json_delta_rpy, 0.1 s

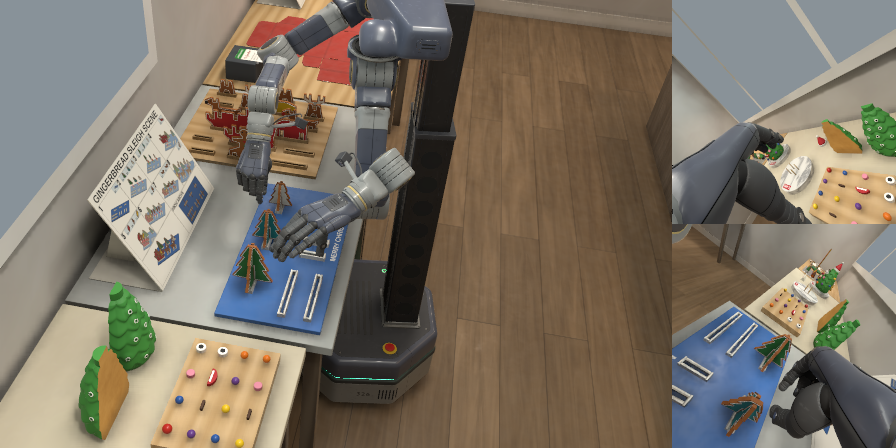R 336 296 973, -5 4 -100, 17 98 4, 10, tips 15 29 124, 15 65 126, 7 43 74, -10 40 66, -22 39 60. L 233 698 1169, 39 27 -88, -73 -49 -48, 96, tips 15 12 123, 21 -106 124, 4 -106 125, -13 -107 122, -28 -104 102. Base. Camera 221 1713 2128, -4 -75 -66, -100 0 6

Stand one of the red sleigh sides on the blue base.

{"right": {"position": {"x": 0.2, "y": -0.5, "z": 0.1}}, "left": {"position": {"x": 0.3, "y": -0.7, "z": 0.3}}, "base": {"forward": -0.5, "left": 1.4, "turn_left": 0.1}}
